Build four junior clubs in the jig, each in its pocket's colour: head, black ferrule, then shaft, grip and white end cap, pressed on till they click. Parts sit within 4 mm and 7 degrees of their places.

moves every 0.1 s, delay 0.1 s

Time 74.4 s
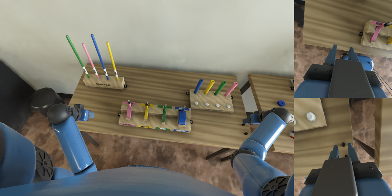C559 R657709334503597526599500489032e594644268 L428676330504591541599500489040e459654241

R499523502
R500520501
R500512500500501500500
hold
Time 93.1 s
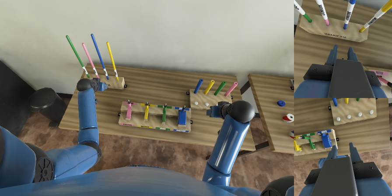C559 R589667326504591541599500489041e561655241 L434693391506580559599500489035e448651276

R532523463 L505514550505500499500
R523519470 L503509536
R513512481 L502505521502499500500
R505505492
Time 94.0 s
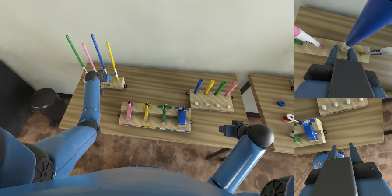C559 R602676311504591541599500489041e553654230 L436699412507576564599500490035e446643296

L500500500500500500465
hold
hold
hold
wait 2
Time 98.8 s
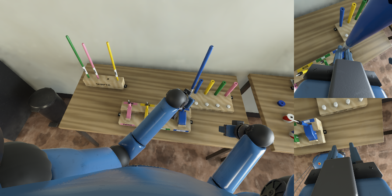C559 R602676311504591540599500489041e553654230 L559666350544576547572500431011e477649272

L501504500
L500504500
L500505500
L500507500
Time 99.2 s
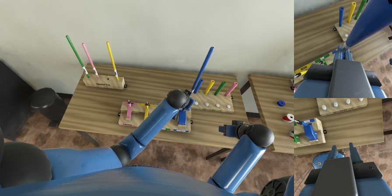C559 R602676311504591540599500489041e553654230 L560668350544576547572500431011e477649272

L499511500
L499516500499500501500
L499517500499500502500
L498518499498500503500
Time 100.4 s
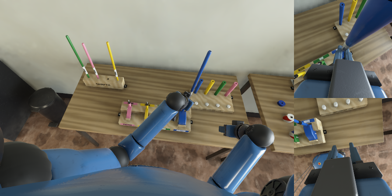C559 R602676311504591540599500489041e553654230 L560672350545576547572500431011e476650271

L500500500500500500524
hold
hold
hold
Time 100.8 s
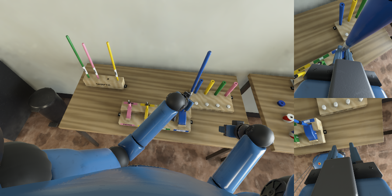C559 R602676311504591541599500489041e553654230 L560672350545576547572500431019e476650271

hold
hold
L498499498
L489495490
L478492481500499500500
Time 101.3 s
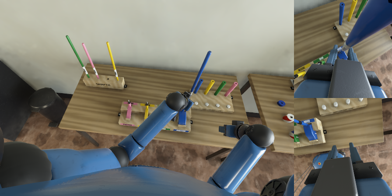C559 R602676311504591540599500489041e553654230 L560672350545576547572500431035e476650271

L462491477500497500500
L450491479500497500500
L442495489500496500500
L438500499500496500500
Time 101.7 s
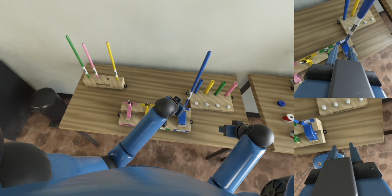C559 R602676311504591541599500489041e553654231 L544668341543576548574500433035e465654262

L437504509500496501500
L438507517500495501500
L440509522500494500500
L440511525500494500500
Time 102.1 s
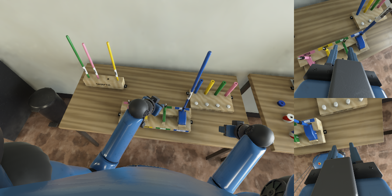C559 R602676311504591541599500489041e553654230 L518669344540576551578500438035e454655252

L441512527500494501500
L442513528500493501500
L443513528500493500500
L442513529500493500500
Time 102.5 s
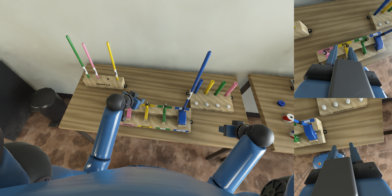C559 R602676311504591541599500489041e553654230 L492674354536576554584500445035e453655249

L442512529500492501500
L442512529500492501500
L442513528500492501500
L442513528500491501500
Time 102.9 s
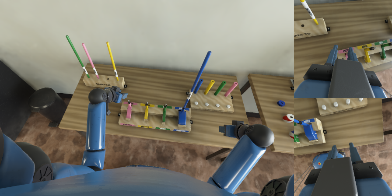C559 R602676311504591541599500489041e553654230 L467680367530577557589499454035e453655256

L442512528501491500500
L441512528501491500500
L441512529500491501500
L442512529500491501500
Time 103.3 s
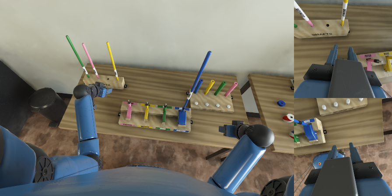C559 R602676311504591541599500489041e553654230 L442685378523576561594499466035e449654267

L444512530500491501500
L445512533500491501500
L447513536500491500500
L452514539500492500500
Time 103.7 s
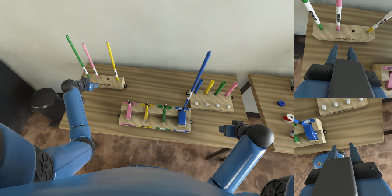C559 R602676311504591541599500489041e553654230 L417691392514576563598500478035e440649281

L465513540500493501500
L477511539500494501500
L490509533
L499506526
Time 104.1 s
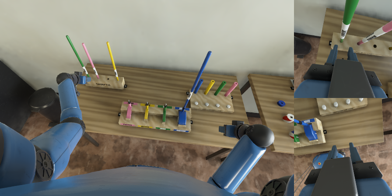C559 R602676311504591541599500489041e553654230 L401697408508576564599500488035e431637299

L502503514
hold
L500500500500499500500
L500499500
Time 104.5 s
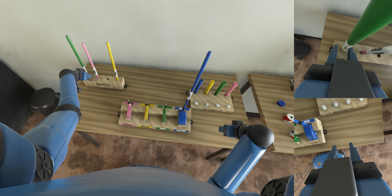C559 R602676311504591540599500489041e553654230 L401699415507576564599500489035e428631307

hold
hold
hold
L500500500500500500465
hold
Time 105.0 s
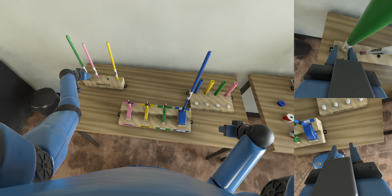C559 R602676311504591540599500489041e553654230 L401699415507576564599500489035e428631307

hold
hold
hold
hold
hold
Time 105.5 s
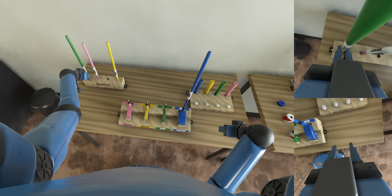C559 R602676311504591540599500489041e553654230 L401699415507576564599500489011e428631308

hold
L500492500
L500478500
L500467499
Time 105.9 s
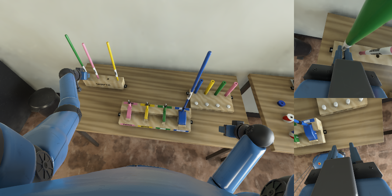C559 R602676311504591540599500489041e553654230 L401696415507576564599500489011e428631307

L500462499
L502467499
L504479497500501500500
L512487490500503500500
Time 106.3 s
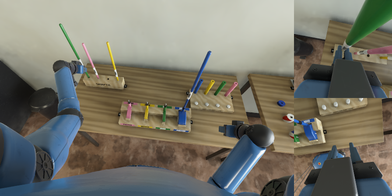C559 R602676311504591541599500489041e553654231 L401682415507576564599500489011e430634304

L524489481500505500500
L537489471500508500500
L546487465500510500500
L551486463500511500500
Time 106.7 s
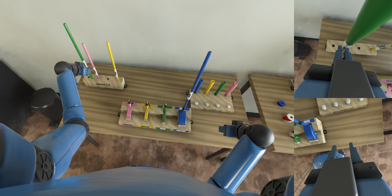C559 R602676311504591540599500489041e553654230 L414677405512577563598501480011e435641296

L554487464500511499500
L554489465500511499500
L555489466500511499500
L556489468500509500500
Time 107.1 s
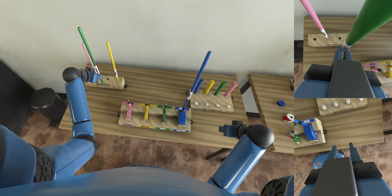C559 R602676311504591540599500489041e553654230 L436671389522576561594501465011e444649282

L557489469500507500500
L557489471499506499500
L557490473
L558492475
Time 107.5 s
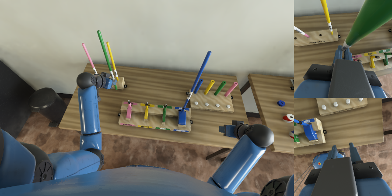C559 R602676311504591540599500489041e553654231 L461666376528577558590500457011e451653270

L559493477500499500500
L559494479501497500500
L559495480501496499500
L559498480500495499500
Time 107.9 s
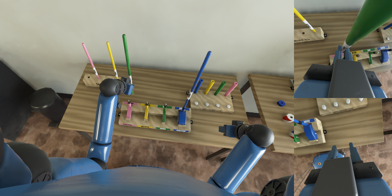C559 R602676311504591540599500489041e553654230 L487664366525576559592501460011e455654262

L559500480500494499500
L558502479500493499500
L557505476500492499500
L550506476500493500500
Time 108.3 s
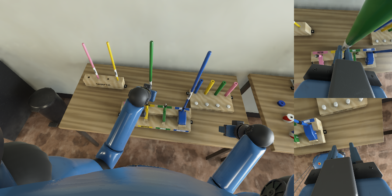C559 R602676311504591540599500489041e553654230 L512664357520576562595500469011e460654261

L539506477499495500500
L525504483499497499500
L511502492
L502501498500500500500
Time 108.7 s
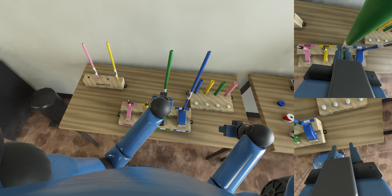C559 R602676311504591540599500489041e553654230 L527666349515576563597500476011e465654262

hold
hold
hold
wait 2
L505499503
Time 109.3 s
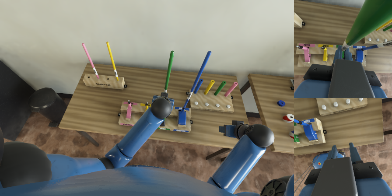C559 R602676311504591540599500489041e553654230 L527667349515576563597500476011e465654262

L510499507
L511499508
L510500507
L507500504
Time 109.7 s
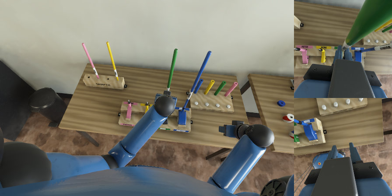C559 R602676311504591540599500489041e553654230 L531666351515576563597500476011e468653264

L503502502
L501503501
L500504500
L500505499
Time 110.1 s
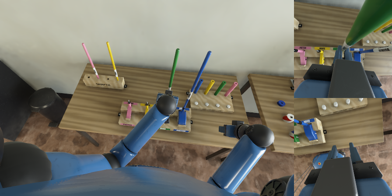C559 R602676311504591541599500489041e553654230 L533667353515576563597500476011e469652266

L500507499
L500511500
L500514500499500501500
L499516500498500501500
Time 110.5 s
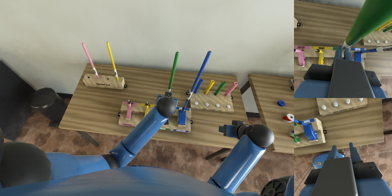C559 R602676311504591540599500489041e553654230 L533672352515576563597501476011e468653265

L498516500497500501500
L498517500
L498516500
L499508500498500501500
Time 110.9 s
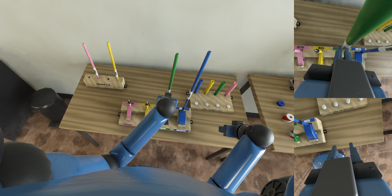C558 R602676311504591541599500489041e553654232 L533673354515576563597500476011e468653266

L500501500499500500500
L500500500
hold
L500499499500500500500
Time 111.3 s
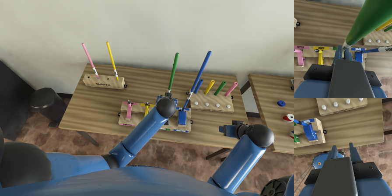C559 R602676311504591540599500489041e553654230 L532672352515576563597500476011e468653264

hold
L500500500500500500524
hold
hold
hold
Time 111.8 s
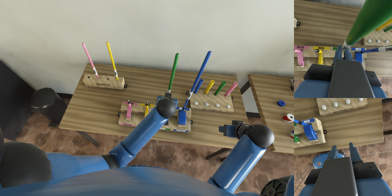C559 R602676311504591541599500489041e553654230 L533672353515576563597501476011e468653264

hold
L500499500
L499499498
L496496489
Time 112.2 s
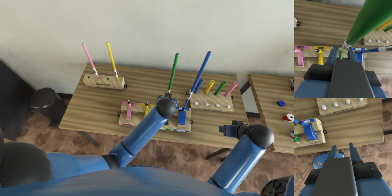C559 R602676311504591540599500489041e553654230 L532672352515576563597501476035e468653264

L491494479
L484495478
L476498485500499500500
L465503496
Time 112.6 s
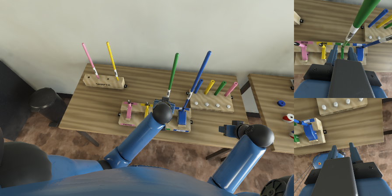C559 R602676311504591541599500489041e553654231 L527670345515576563597500476035e463654260

L456507507499499500500
L451510517499498500500
L448512525
L448512530500498500500
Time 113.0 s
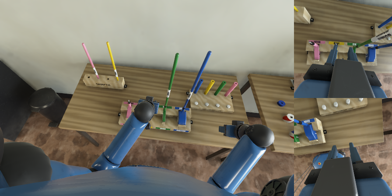C559 R602676311504591541599500489041e553654230 L508674349514577563598500478035e455655253

L449512532
L450512534501497501500
L450513536501497501500
L452515536500497500500
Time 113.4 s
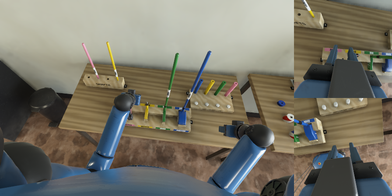C559 R602676311504591541599500489041e553654230 L485679363512577563598500481035e454655252

L453516537500497500500
L455517539
L458519541500498501500
L463521544500497501500
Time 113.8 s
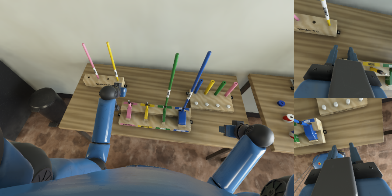C559 R602676311504591541599500489041e553654230 L465687380510577563599500484035e454654262

L470522548500497500500
L480520550500497500500
L490517548
L498512538
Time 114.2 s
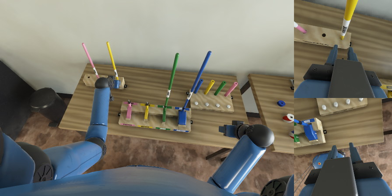C559 R602676311504591541599500489041e553654230 L453696400508577564599500488035e452650280

L502507526
L503502513
hold
L501499500
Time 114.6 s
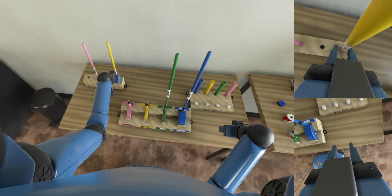C559 R602676311504591540599500489041e553654230 L453699409507577564599500489035e452645292

hold
hold
L500500500500499500465
L500500500
hold
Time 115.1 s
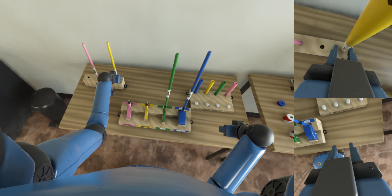C559 R602676311504591540599500489041e553654230 L453699409507577564599500490034e452645292

hold
hold
hold
L500497500
L500485500
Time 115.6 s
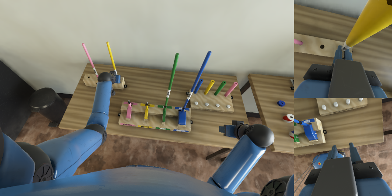C559 R602676311504591540599500489041e553654230 L453699409507577564599500490011e452645293

L500472500
L500464500
L501463499
L503472497
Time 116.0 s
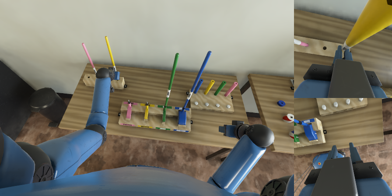C559 R602676311504591540599500489041e553654230 L453689409507577564599500490011e452645292

L506482493
L515486480
L525485467
L531483457
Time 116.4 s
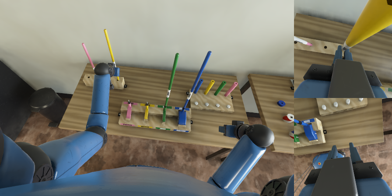C559 R602676311504591540599500489041e553654230 L457679405507577564599500490011e453647288

L534482452
L535483450
L535485449499501500500
L536488449
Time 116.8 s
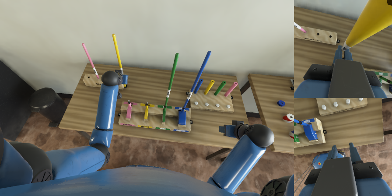C559 R602676311504591540599500489041e553654231 L471671385506577564599500490011e456652273

L537490451
L540493452
L541496455500500499500
L537499463
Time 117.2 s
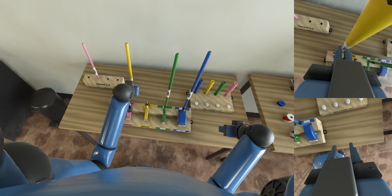C559 R602676311504591540599500489041e553654230 L487667364507577564599501489011e457655259

L530501473
L519501486
L508501495
L502501499500500500500
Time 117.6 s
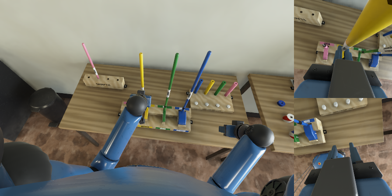C559 R602676311504591541599500489041e553654231 L500666352507577564599500489011e455655254

hold
hold
hold
hold
L504499504
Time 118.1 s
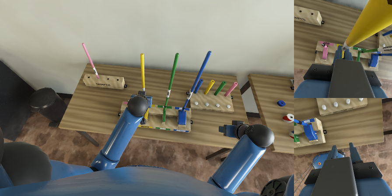C559 R602676311504591541599500489041e553654230 L501667351507577564599500489011e455655254

L508499508
L509499510
L509500509
L506501506
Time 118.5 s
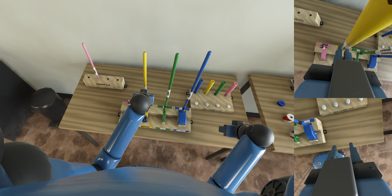C559 R602676311504591540599500489041e553654230 L503666354507577564599500489011e458655257

L503502503
L500503501
L500504500
L500505500
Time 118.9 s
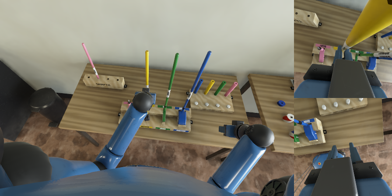C559 R602676311504591540599500489041e553654230 L505667356507577564599500489011e459654259

L500507500
L500511499
L499514499499500500500
L499515500498500501500
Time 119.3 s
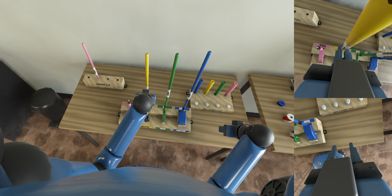C559 R602676311504591540599500489041e553654230 L505671356507577564599500489011e458655257

L498516500497500501500
L498516500
L498515500
L499508500498500501500
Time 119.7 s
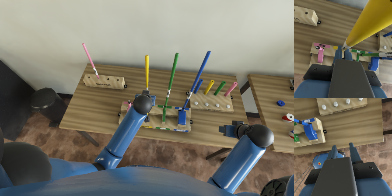C558 R602676311504591541599500489041e553654232 L505673357507576564599500489011e458655259

L500501500499500501500
L500500500
L500500500500500500500
hold
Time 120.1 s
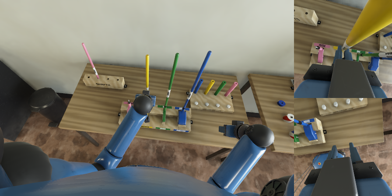C559 R602676311504591540599500489041e553654230 L505672356507577564599500489011e458655257

hold
L499500500500500500524
hold
hold
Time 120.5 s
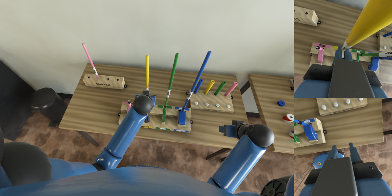C559 R602676311504591541599500489041e553654231 L505672356507576564599500489011e458655257

hold
hold
hold
L500499498
